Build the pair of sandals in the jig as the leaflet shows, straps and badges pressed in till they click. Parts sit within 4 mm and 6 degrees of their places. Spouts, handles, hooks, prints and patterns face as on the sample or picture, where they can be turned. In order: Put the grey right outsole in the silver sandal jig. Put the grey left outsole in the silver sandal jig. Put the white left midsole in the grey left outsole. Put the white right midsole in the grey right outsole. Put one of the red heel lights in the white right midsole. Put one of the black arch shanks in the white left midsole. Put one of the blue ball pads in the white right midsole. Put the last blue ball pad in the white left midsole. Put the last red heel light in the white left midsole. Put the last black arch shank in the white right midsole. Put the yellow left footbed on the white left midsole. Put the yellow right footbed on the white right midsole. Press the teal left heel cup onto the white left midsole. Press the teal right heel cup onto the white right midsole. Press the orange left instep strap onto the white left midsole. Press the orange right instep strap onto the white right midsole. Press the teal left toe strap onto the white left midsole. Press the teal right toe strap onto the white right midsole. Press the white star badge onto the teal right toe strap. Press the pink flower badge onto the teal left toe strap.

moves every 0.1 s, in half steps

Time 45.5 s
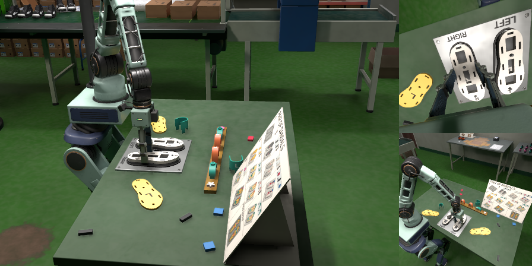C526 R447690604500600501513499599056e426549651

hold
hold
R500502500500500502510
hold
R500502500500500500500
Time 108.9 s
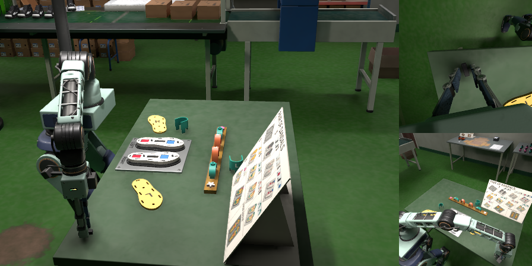C526 R412695504500600501492499600031e399603588

hold
hold
hold
hold
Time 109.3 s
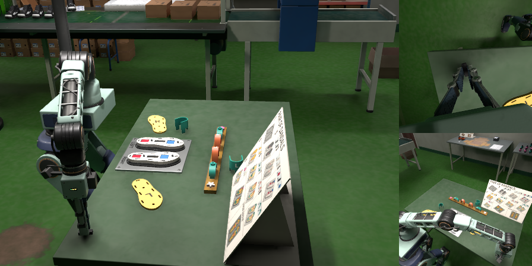C526 R412695505500600501492499600013e399603588

hold
hold
hold
R500490502
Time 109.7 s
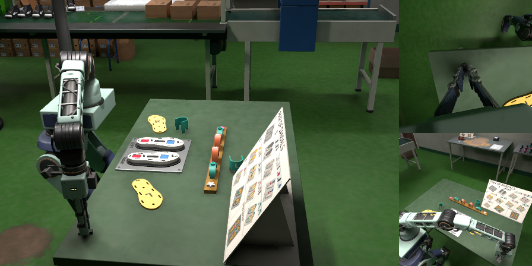C526 R412695505500600501492499600013e399603588

R503476508
R511454525502502498500
R518442546504504499500
R527446569504504499500
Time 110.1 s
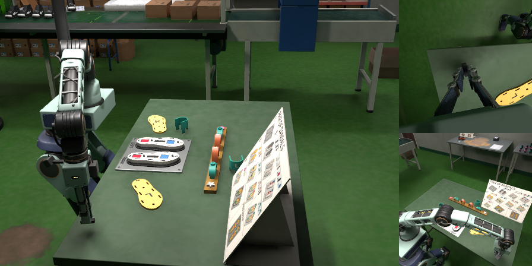C526 R415686510501600501494499600013e400592593

R531462585506504499500
R536480592508506499500
R537494594508506499500
R537500594508506499500
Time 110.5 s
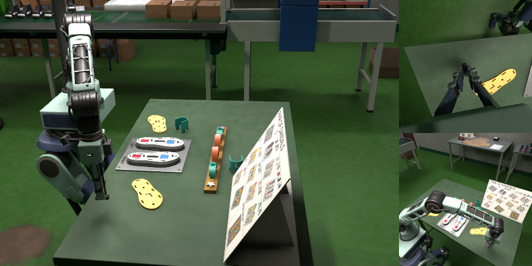C526 R423681530502600505498495600013e403575605

R537500594508506497500
R539500596508506497500
R539500596508506499500
R539500596508506499500
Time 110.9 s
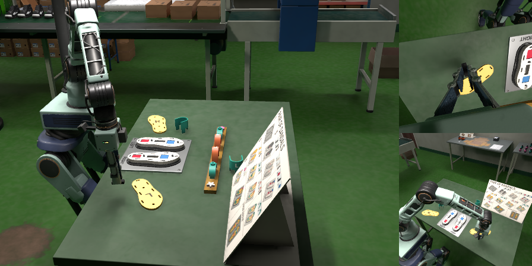C526 R431681550503599509502490600013e405565615

R537502596508506497500
R537500594508506497500
R539500596508506497500
R539500594506504497500
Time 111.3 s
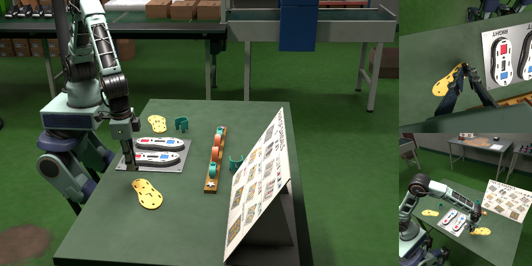C526 R440681571506599514507486599013e406557625

R537502596506504497500
R537504596508506499500
R536510592508506499500
R532516578506506497500
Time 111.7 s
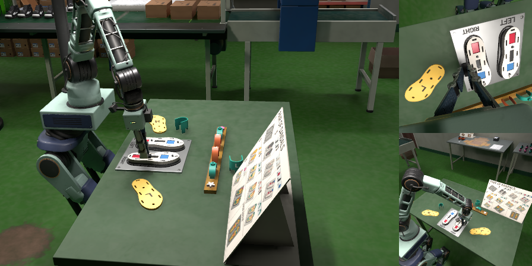C526 R448682592508598518511482598013e407553634

R524520563506504497500
R515516536
R508510515
R503504506
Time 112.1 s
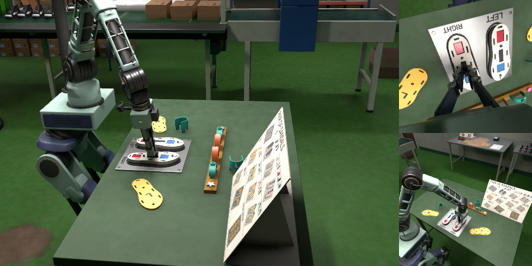C526 R452685601509598520512479597013e408552636

hold
hold
hold
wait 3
R500506500
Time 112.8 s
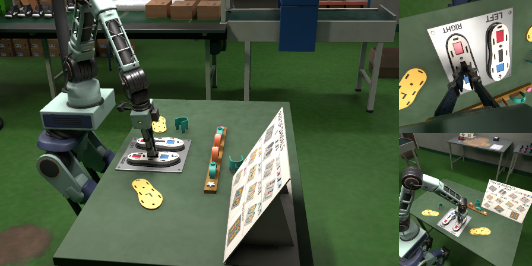C526 R452685602509598520512479597013e408552635

R500510498
R500508498
R498504498
R498502498
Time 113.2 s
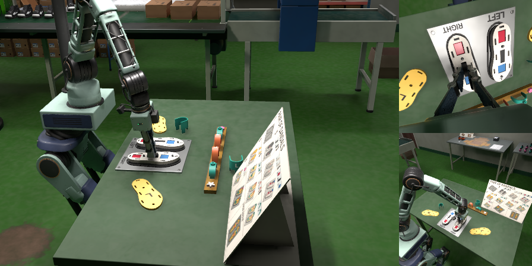C526 R451687601509598520512479597013e409553634

R498502498498500500500
R500504500491500505500
R501506506481500511500
R503506508476500513500
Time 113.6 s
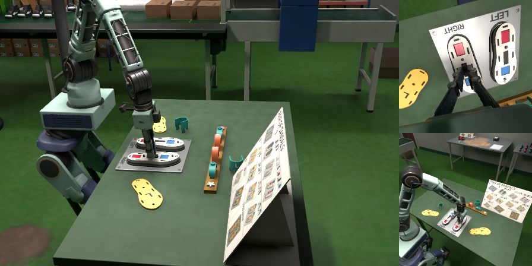C526 R451688602504599510513489599013e410552638

R505504507473500512500
R505502505483500508500
hold
hold
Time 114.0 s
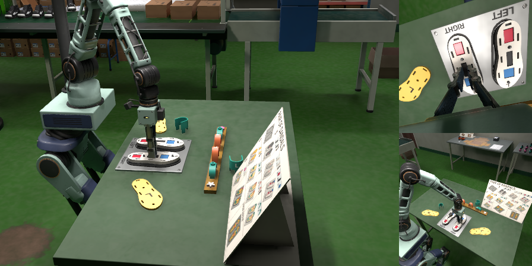C526 R452688603499600500513500599013e414551644

hold
R500500500500500500510
hold
hold
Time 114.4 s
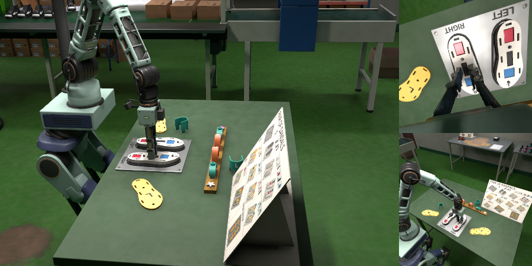C526 R452688603499600500513500599023e414551644

hold
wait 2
R500498500
R500492500
R499484494500504500500
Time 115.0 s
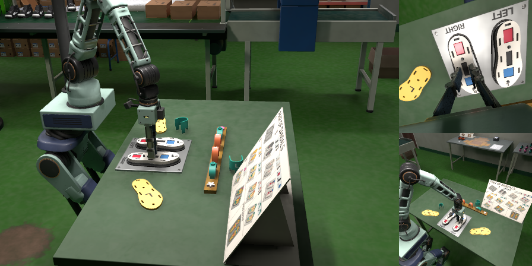C526 R452687603499600500513500599023e413551645

R498480488500508500540
R499482474500516500540
R499486460500524500540
R497492450500530500540
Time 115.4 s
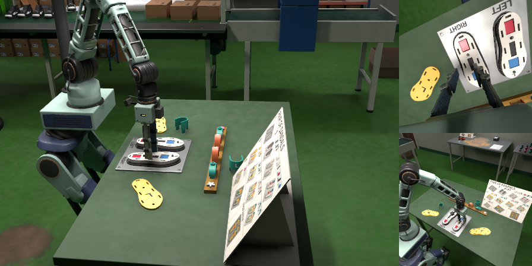C526 R452684596499600500528500596050e413551644

R497498444500534500531
R497500444500534500500
R497500444500534500500
R497500444500534498500
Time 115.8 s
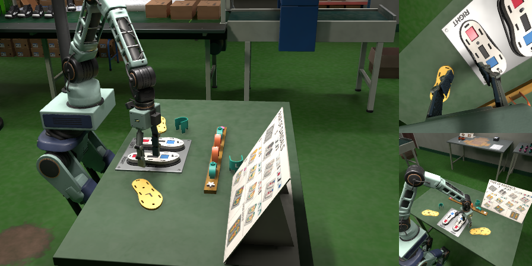C526 R451683583499600501552499586074e416554639

R496500442498536498500
R497500444498536500500
R497502444500534500500
R497510444500534500500
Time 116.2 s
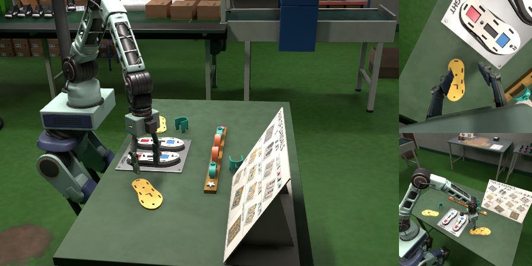C526 R450684571500600501573499568074e419558633

R497518444498534500500
R499526448498532500500
R498530452500530500500
R497526464500522500500
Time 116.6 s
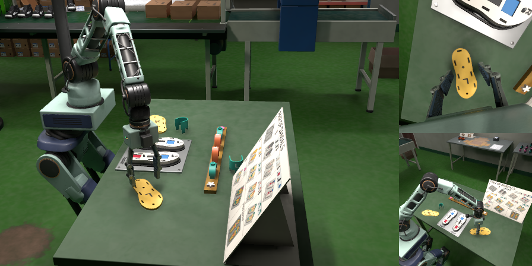C526 R449690560499600501587500549074e423566625

R499518478498512498500
R499508490498504498500
hold
hold
hold
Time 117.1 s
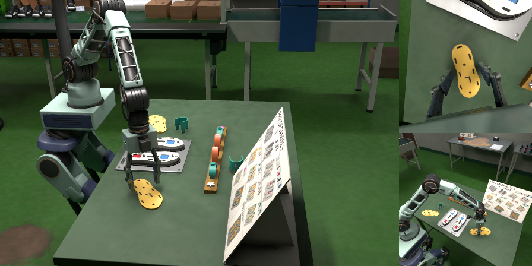C526 R449691558500600501589500546074e424568623

hold
R500506500
R500512500
R500518500
R500518498
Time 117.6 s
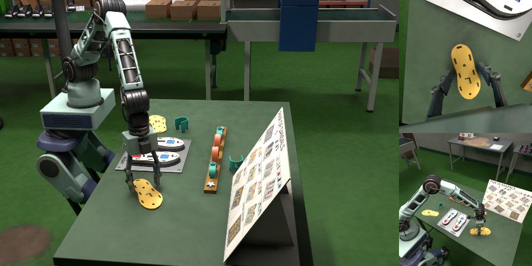C526 R449694558500600501589500546074e424569622

R500512500
R500506500
hold
hold
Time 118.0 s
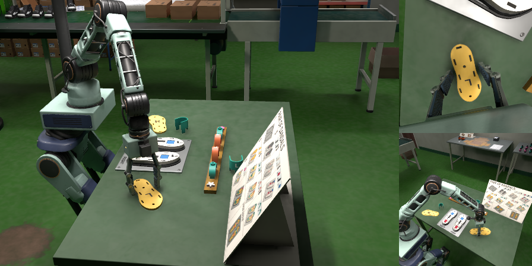C526 R449696558500600501589500546074e425570622

R500500500500502500472
hold
hold
hold
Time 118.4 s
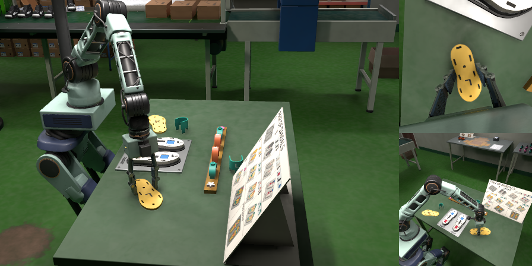C526 R449696558500600501589500545057e425570622

hold
hold
hold
hold
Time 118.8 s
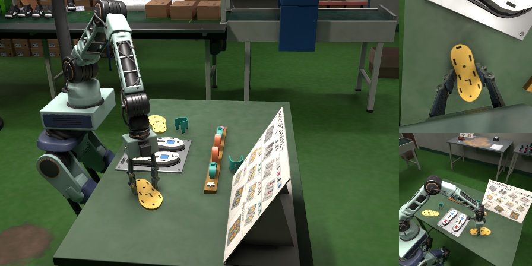C526 R449696558500600501589500545057e425570622

R500488500
R501472504500498500500
R501452522500490500500
R500442546500484502500
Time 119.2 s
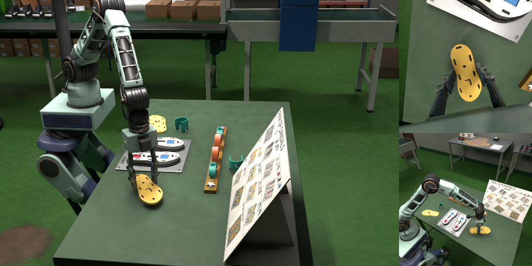C526 R449690560500600500587500548057e423566625

R501448572500476502500
R502464593500468500500
R503482602502462500500
R503496602502462502500
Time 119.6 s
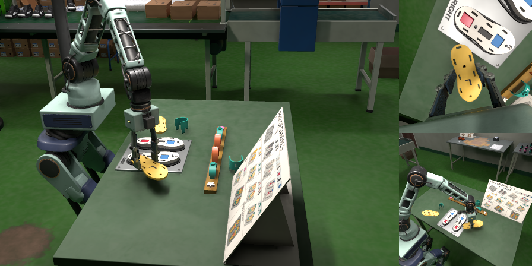C526 R450681578500600500574500567057e417555638

R501502603502462502500
R502500605502462500500
R501500601502464500500
R503502602500464502500
